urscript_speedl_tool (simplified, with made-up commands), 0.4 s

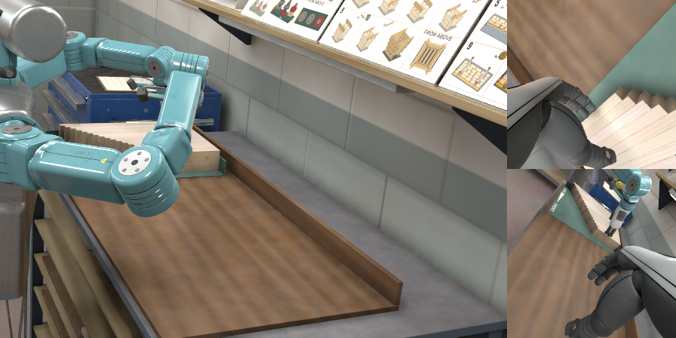R -119 481 1558, 0 100 0, -9 0 100, 70, tips 15 4 124, 21 89 126, 4 89 125. L -164 578 2038, -4 71 70, -52 -62 59, 62, tips 15 -8 125, 21 -85 125, 5 -85 125. Base. Camera 696, 3 31 95, 100 -10 0

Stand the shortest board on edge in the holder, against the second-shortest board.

right: speedl(in_tool([0.000, 0.000, 0.000, 0.00, 0.00, 0.00]), a=5)
right: rq_move(68)
right: set_thumb([0.000, 0.000, 0.000])
right: set_index([0.000, 0.000, 0.000])
right: set_middle([0.000, 0.000, 0.000])
left: speedl(in_tool([0.100, 0.153, -0.060, 0.72, -0.02, 0.00]), a=5)
left: rq_move(91)
left: set_thumb([0.000, 0.000, 0.000])
left: set_index([0.000, 0.000, 0.000])
left: set_middle([-0.003, -0.001, 0.000])
set_base([0.000, 0.000, 0.000])
